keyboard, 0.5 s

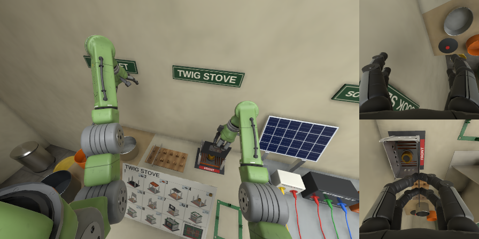R 203 567 417, -23 97 6, -24 0 -97, 0, tips 19 -6 145, 18 6 146, -18 5 146, -18 -6 145. L -290 344 606, -8 88 47, -62 32 -71, 126, tips 18 74 147, 18 -74 147, -18 -74 147, -18 74 147. Base. Camera 809, 0 67 74, 100 0 0

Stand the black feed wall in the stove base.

R> f11 w1
